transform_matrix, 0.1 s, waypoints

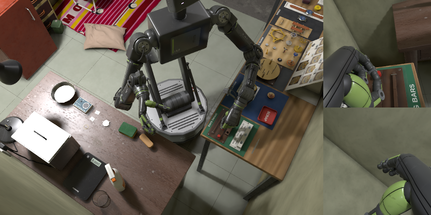R 491 -301 1249, 84 54 -7, 54 -84 6, 96, tips 15 -12 123, 21 106 124, 4 106 125, -13 107 122, -28 104 102. L 490 45 857, -8 -39 -92, -79 59 -18, 0, tips 18 -40 106, 19 -52 108, 7 -44 64, -10 -41 57, -22 -41 52. Base. Camera 951 -455 2338, -42 15 -90, 40 92 -3
right matrix: 0.028 0.543 0.839 0.491 0.084 -0.838 0.540 -0.301 0.996 0.055 -0.069 1.249; gripper: 0.096; thumb: 0.015 -0.012 0.123; index: 0.021 0.106 0.124; middle: 0.004 0.106 0.125; ring: -0.013 0.107 0.122; little: -0.028 0.104 0.102
left matrix: -0.608 -0.789 -0.084 0.490 -0.707 0.587 -0.394 0.045 0.360 -0.180 -0.915 0.857; gripper: 0.000; thumb: 0.018 -0.040 0.106; index: 0.019 -0.052 0.108; middle: 0.007 -0.044 0.064; ring: -0.010 -0.041 0.057; little: -0.022 -0.041 0.052
base: 0.000 0.000 0.000

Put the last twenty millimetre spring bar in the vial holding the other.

right matrix: 0.028 0.543 0.839 0.491 0.084 -0.838 0.539 -0.301 0.996 0.056 -0.069 1.249
left matrix: -0.418 -0.897 -0.146 0.524 -0.646 0.406 -0.646 0.078 0.639 -0.175 -0.749 0.863; thumb: 0.018 -0.046 0.103; index: 0.020 -0.046 0.104; middle: 0.007 -0.045 0.063; ring: -0.011 -0.043 0.055; little: -0.021 -0.041 0.051
